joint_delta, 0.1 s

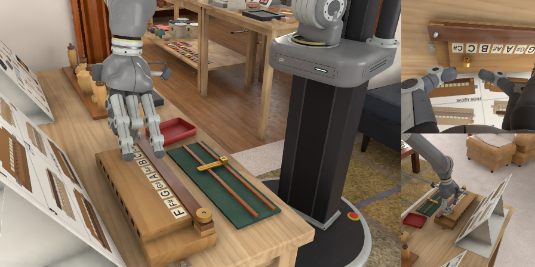R joints 22 37 19 93 -22 46 -86, 722 -62 98, 20 6 -98, 27 96 11, 38, tips 0 -32 158, 30 124 157, 0 30 160, -30 125 157. Torso joints 719. Camera 1088 528 476, -63 -62 -48, -71 71 1

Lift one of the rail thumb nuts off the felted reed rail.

R484562494374463702424499t500500500i500501499m500501500r500500500
